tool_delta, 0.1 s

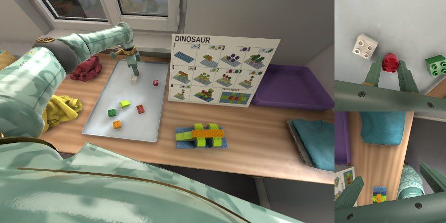R 558 151 72, 0 100 0, 24 0 -97, 110. L -192 478 547, 1 100 1, -21 0 98, 30. Base. Camera 507, 0 87 48, 100 0 0

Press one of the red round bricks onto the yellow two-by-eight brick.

R500500500 L497495477500500500470 B500500500
